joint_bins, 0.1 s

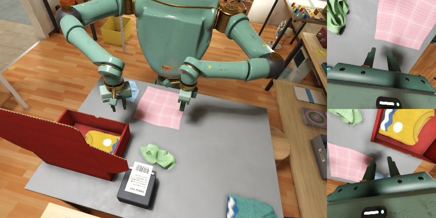R joints 103 28 -102 90 123 -96 58, 526 -126 177, 1 0 -100, 55 -84 1, 33. L joints 93 38 -93 118 115 -103 22, 415 133 154, 1 0 -100, -100 0 -1, 33. Torso joints 308. Base. Camera 951 135 784, -61 -10 -79, -24 97 6

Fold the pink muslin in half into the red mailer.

127 129 129 139 123 129 124 77 125 128 127 130 124 130 130 77 128 128 128 128
